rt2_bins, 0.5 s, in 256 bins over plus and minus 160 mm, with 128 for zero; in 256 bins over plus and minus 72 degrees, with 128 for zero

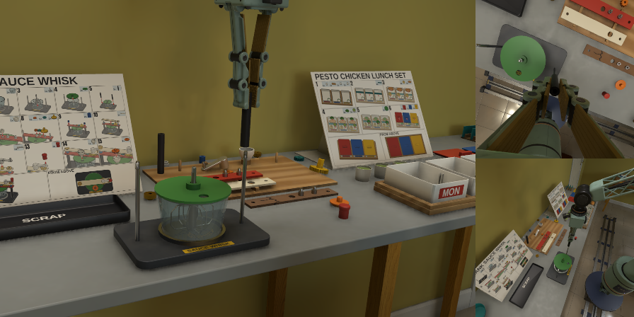R 144 -600 1141, -1 0 -100, -97 -26 0, 16. Base. Camera 651 259 1303, -48 -83 -28, -87 48 6

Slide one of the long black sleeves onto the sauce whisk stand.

0 127 129 116 128 128 128 255 128 128 128
